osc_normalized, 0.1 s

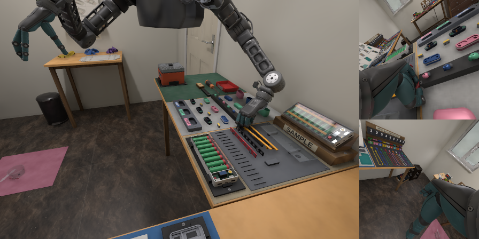R 529 -36 313, 0 0 -100, 100 0 0, 96, tips 15 -12 123, 21 106 124, 4 106 125, -13 107 122. L -4 487 -7, 1 1 -100, -96 29 0, 6, tips 17 -32 107, 18 -63 108, 7 -43 75, -10 -40 67. Base. Camera 658 715 431, -61 -58 -53, -69 73 0

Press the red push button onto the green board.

[0.000, 0.000, 0.000, 0.000, 0.000, 0.000, -1.00, 0.000, 0.000, 0.000, 0.000, 0.000, 0.000, 0.000, 0.000, 0.000, 0.000, 0.000, 0.000, 0.000, 0.000, 0.000, 0.000, 0.000, 0.000, 0.93, 0.000, 0.000, 0.000, -0.005, 0.006, -0.001, 0.000, 0.000, 0.000, 0.000, 0.000, 0.000, 0.000, 0.000, 0.000]
